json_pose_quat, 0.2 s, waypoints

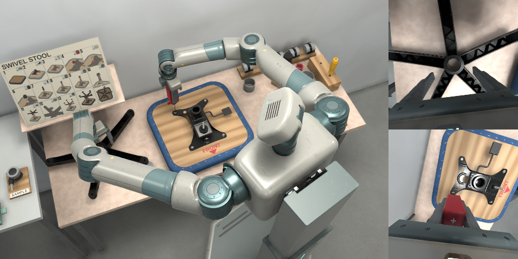R 679 25 203, 0 0 -100, -99 11 0, 42. L 712 419 91, 0 0 -100, 1 -100 0, 122. Base. Camera -286 512 1784, 42 -26 -87, -58 -82 -4
{"right": {"position": [0.679, 0.025, 0.203], "rotation": [0.001, -0.669, 0.744, 0.002], "gripper": 0.042}, "left": {"position": [0.712, 0.419, 0.091], "rotation": [0.000, 1.000, 0.004, -0.001], "gripper": 0.122}, "base": [0.000, 0.000, 0.000]}

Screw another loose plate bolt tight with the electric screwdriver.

{"right": {"position": [0.679, 0.025, 0.193], "rotation": [0.005, -0.668, 0.744, 0.003], "gripper": 0.032}, "left": {"position": [0.712, 0.419, 0.090]}}
